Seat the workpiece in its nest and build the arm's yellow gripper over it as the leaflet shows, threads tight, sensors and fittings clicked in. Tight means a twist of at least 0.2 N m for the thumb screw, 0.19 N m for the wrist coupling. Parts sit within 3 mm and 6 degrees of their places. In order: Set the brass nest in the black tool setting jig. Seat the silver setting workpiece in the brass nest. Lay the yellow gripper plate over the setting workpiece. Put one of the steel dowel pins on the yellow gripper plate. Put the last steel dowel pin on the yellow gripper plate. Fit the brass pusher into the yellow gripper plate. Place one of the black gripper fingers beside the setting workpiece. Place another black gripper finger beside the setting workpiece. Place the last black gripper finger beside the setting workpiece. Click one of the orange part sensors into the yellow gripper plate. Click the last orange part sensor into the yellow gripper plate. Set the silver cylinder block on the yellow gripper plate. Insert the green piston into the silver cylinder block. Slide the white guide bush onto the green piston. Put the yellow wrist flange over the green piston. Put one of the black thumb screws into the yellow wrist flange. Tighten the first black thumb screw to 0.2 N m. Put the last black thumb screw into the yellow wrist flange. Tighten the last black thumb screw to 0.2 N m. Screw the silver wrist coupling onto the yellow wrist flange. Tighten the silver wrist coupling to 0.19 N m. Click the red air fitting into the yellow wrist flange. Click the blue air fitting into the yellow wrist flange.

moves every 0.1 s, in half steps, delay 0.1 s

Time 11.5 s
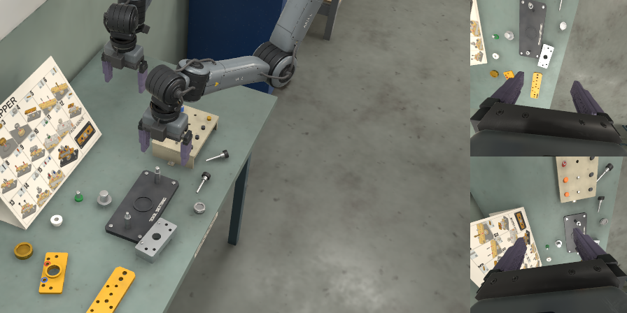C546 R446795597500600500594500466094e461752685 L481781518500600500594500466094e544752577

hold
B500499503
B499497513
B498495525
B498493537
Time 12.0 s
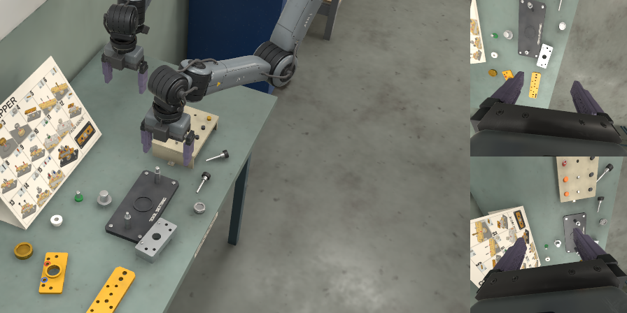C546 R446795595500600500595500469094e460752684 L483781518500600500595500469094e545752578

B497490547
B496488557
B496487564
B496485570
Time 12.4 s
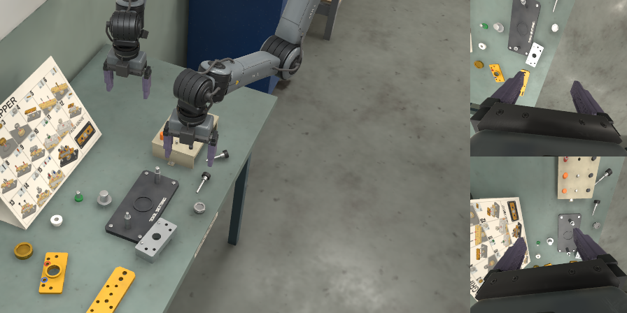C546 R450795587500600500599500486094e447752676 L501781517500600500599500486094e551752588

B496484573
B496484574
B496485573
B496486571
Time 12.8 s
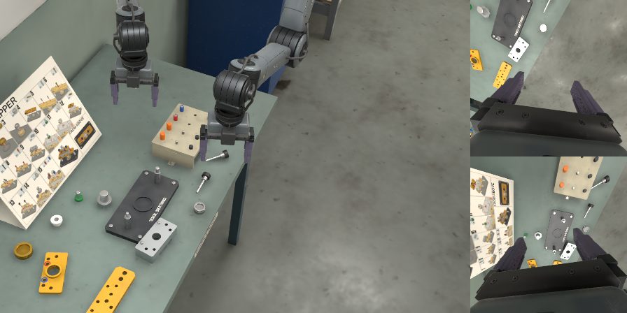C546 R457795576500600500600500509094e433752663 L522781521500600500600500509094e554752601

B496487566
B496488559
B497489550
B498491540
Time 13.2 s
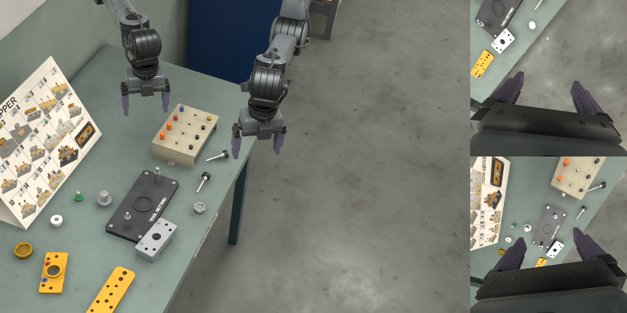C546 R464795570500600500596500528094e425752650 L539781527500600500596500528094e555752612

B498494529
B499497517
hold
hold
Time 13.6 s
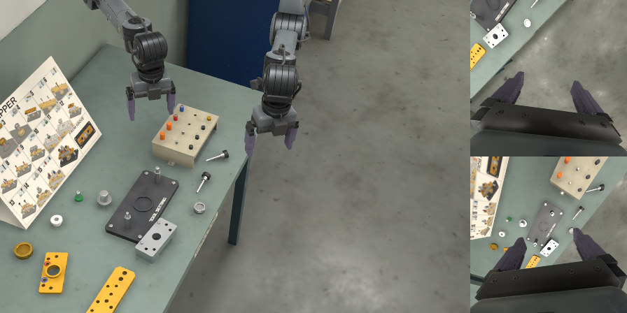C546 R467795568500600500594500534094e423752646 L544781530500600500594500534094e555752616

hold
hold
hold
R500502500 L500502500
R500512500e500512500 L500512500e500512500
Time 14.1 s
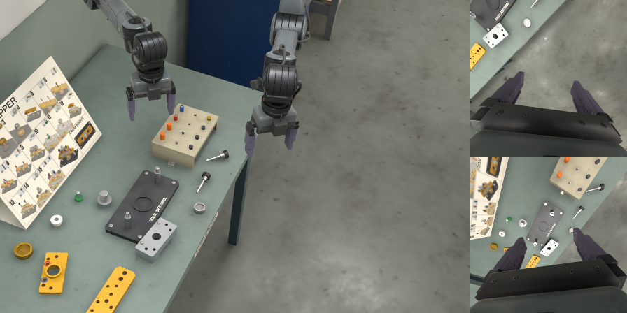C546 R467795568500600500594500533094e423752646 L544781529500600500594500533094e555752616

R500530500e500530500 L500530500e500530500
R500544500e500540500 L500544500e500542500
R500548500e499540502 L500548500e499542502
R500544500e499538502 L500546500e500540503
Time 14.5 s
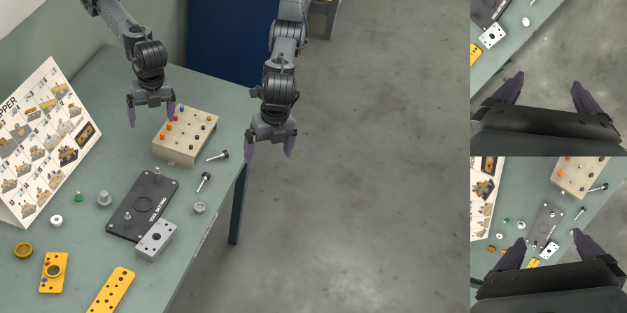C546 R467804568500600500594500533094e423759646 L544790529500600500594500533094e555760616

R499538502e500538500 L499538502e500540500
R500528500e501540498 L500526500e500538497
Re501524498 Le500522497
hold
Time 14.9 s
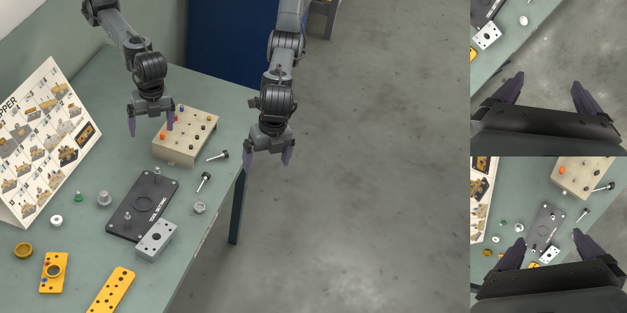C546 R467810568500600500594500533094e423767646 L544796530500600500594500533094e555767616

L500500500
hold
hold
R487494488494500501470
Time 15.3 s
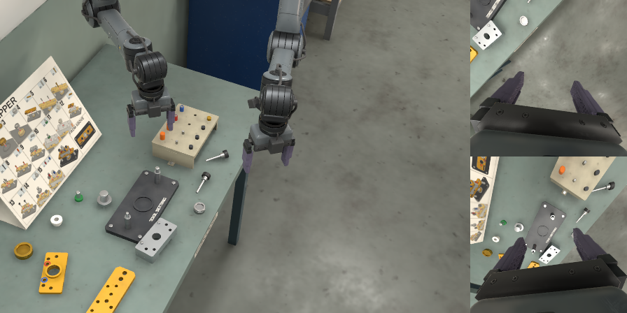C546 R467810568500600500594500533094e423767646 L544796530500600500594500533094e555767616

R472490474489502502500
R450500457489504502500
R435512440490504500500
R430520437494504501500
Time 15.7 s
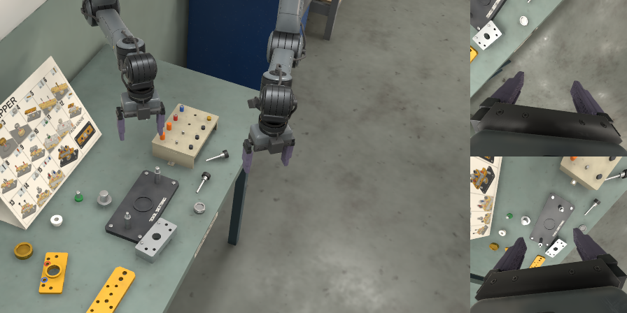C546 R457810559500600492595503531082e426767647 L544796530500600500594500533094e555767616

R427526437499504502500
R424530437503504500500
R426532439506506499500
R427534437506504502500
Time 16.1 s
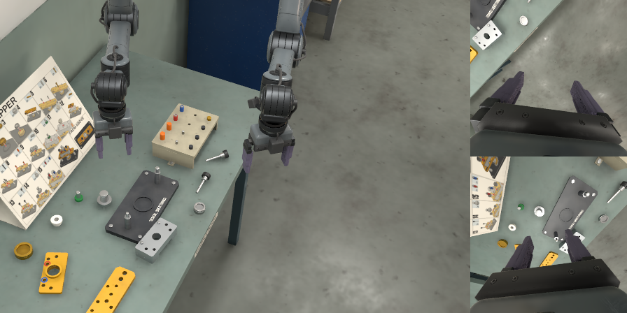C546 R441816545500600495596501528064e440772638 L544796530500600500594500533094e555767616

R426536436506504502500
R426536439504504501500
R428538440504504501500
R429540438504504501500
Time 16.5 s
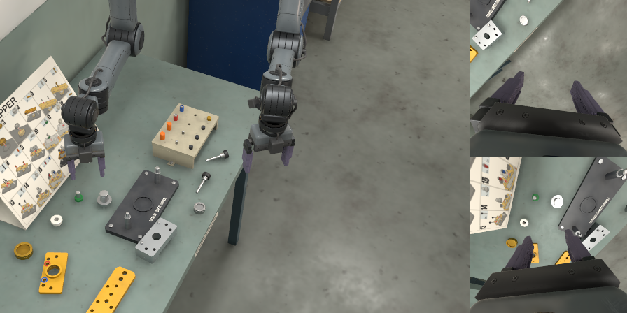C546 R425825531500600499597500525064e442775620 L544796530500600500594500533094e555767616

R429540438502504501500
R430542439500504500500
R431544442500504500500
R432546441499504502500
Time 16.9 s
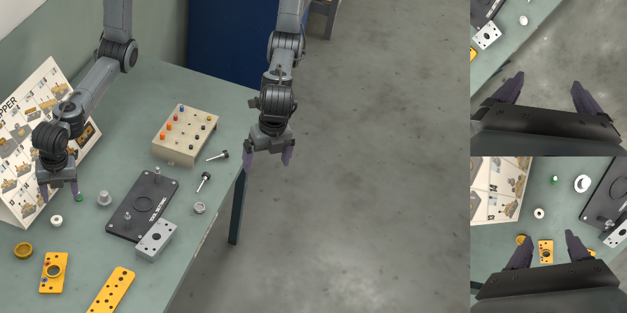C546 R409834518501600501598499522064e439775603 L544796530500600500594500533094e555767616

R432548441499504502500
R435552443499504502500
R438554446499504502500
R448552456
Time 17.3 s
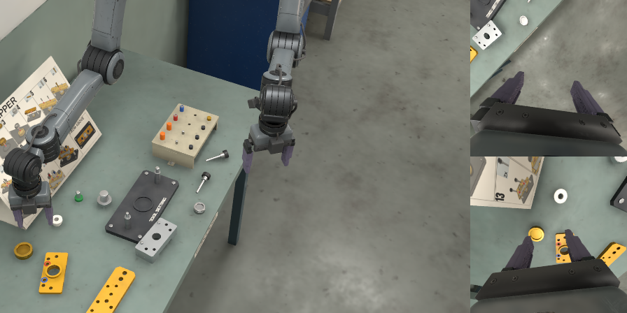C546 R395846505500600501598499519064e430771586 L544796530500600500594500533094e555767616

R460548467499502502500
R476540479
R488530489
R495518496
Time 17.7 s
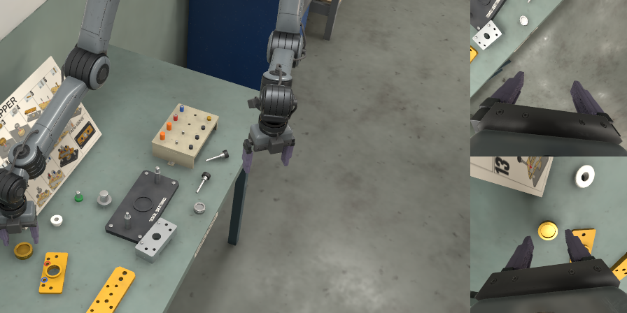C546 R389855500500600500598500518064e425765576 L544796530500600500594500533094e555767616

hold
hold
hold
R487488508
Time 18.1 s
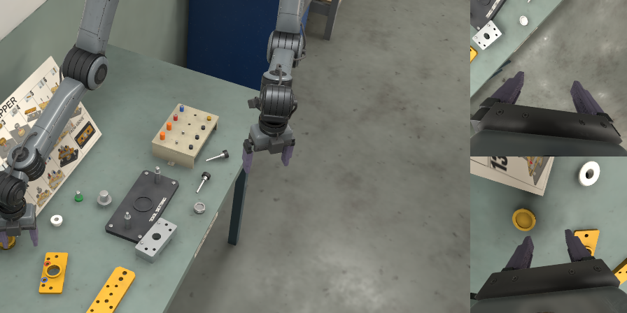C546 R389856500500600500598500518064e424765575 L544796530500600500594500533094e555767616

R468478516
R452486524
R445500529
R457512523
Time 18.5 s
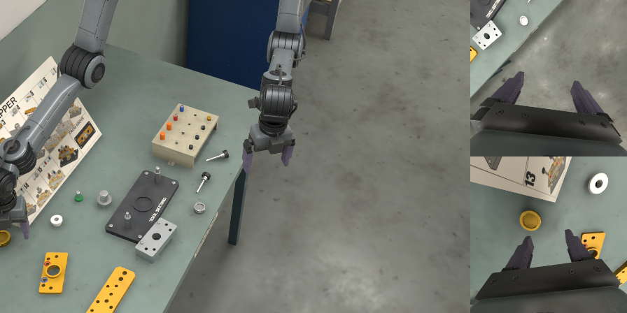C546 R379853505500600500598500518064e421766578 L544796530500600500594500533094e555767616

R475518513
R491512506
hold
hold
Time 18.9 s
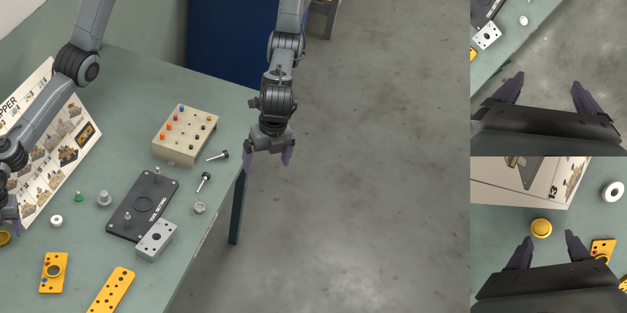C546 R376856506500600500598500518064e419765578 L544796530500600500594500533094e555767616

R499494502500510500500
R496488502500522500500
R492488504500538500500
R491490506500548500500
